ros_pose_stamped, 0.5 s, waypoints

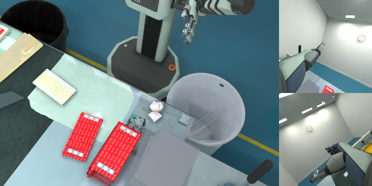R 507 -204 577, 74 67 -6, 67 -73 9, 81, tips 13 -10 103, 18 89 104, 3 90 105, -11 90 102. L 508 247 609, 78 -54 -30, -62 -74 -26, 19, tips 50 -84 64, 20 -111 91, 3 -121 93, -14 -116 88. Camera 1149 408 1389, -44 -15 -89, -46 89 7
right_pose: {position: {x: 0.5065, y: -0.2036, z: 0.5765}, orientation: {x: -0.668, y: -0.292, z: -0.649, w: 0.219}}
right_gripper: {position: 0.0806}
right_thumb: {thumb_x: 0.0125, thumb_y: -0.0103, thumb_z: 0.1033}
right_index: {index_x: 0.0178, index_y: 0.0890, index_z: 0.1043}
right_middle: {middle_x: 0.0033, middle_y: 0.0896, middle_z: 0.1053}
right_ring: {ring_x: -0.0106, ring_y: 0.0899, ring_z: 0.1022}
left_pose: {position: {x: 0.5083, y: 0.2471, z: 0.6089}, orientation: {x: 0.728, y: -0.344, z: 0.585, w: 0.098}}
left_gripper: {position: 0.0195}
left_thumb: {thumb_x: 0.0503, thumb_y: -0.0842, thumb_z: 0.0642}
left_index: {index_x: 0.0197, index_y: -0.1112, index_z: 0.0911}
left_middle: {middle_x: 0.0032, middle_y: -0.1213, middle_z: 0.0930}
left_ring: {ring_x: -0.0141, ring_y: -0.1155, ring_z: 0.0878}

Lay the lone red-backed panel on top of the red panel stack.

right_pose: {position: {x: 0.5064, y: -0.2037, z: 0.5768}, orientation: {x: -0.668, y: -0.292, z: -0.649, w: 0.219}}
left_pose: {position: {x: 0.5084, y: 0.2472, z: 0.6090}, orientation: {x: 0.728, y: -0.344, z: 0.585, w: 0.098}}
left_gripper: {position: 0.0000}
left_thumb: {thumb_x: 0.0193, thumb_y: -0.0391, thumb_z: 0.0688}
left_index: {index_x: 0.0147, index_y: -0.0426, index_z: 0.1054}
left_middle: {middle_x: 0.0053, middle_y: -0.0366, middle_z: 0.0662}
left_ring: {ring_x: -0.0086, ring_y: -0.0336, ring_z: 0.0563}
